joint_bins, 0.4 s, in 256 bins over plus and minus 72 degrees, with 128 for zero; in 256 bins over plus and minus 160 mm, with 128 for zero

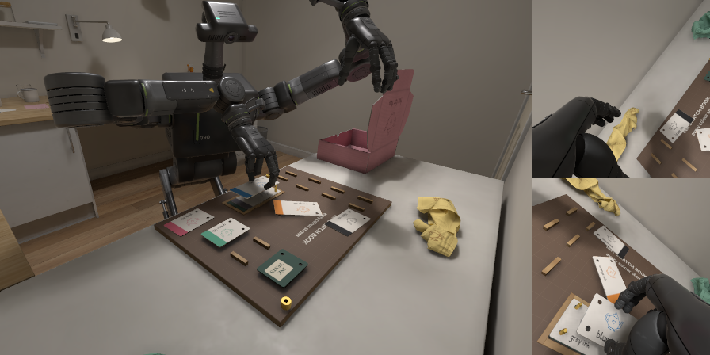R joints 123 25 -89 125 68 -83 83, 461 4 827, 2 -1 -100, 94 33 1, 43, tips 15 19 124, 23 76 125, 7 79 125, -11 43 56, -22 42 51. L joints 148 45 -85 94 93 -97 50, 541 210 1067, 0 0 -100, -100 0 0, 96, tips 15 12 123, 21 -106 124, 4 -106 125, -13 -107 122, -28 -104 102. Torso joints 94. Camera 1016 -289 1121, -79 44 -42, 47 88 4

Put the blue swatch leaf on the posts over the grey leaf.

126 127 127 130 125 128 132 75 128 128 128 128 128 128 128 128 128 128 128 128 128 128 128 128 128 128 128 128 128 128 255 128 128 128 128 128 128 128 128 128 128 128 128 128 128 128 128
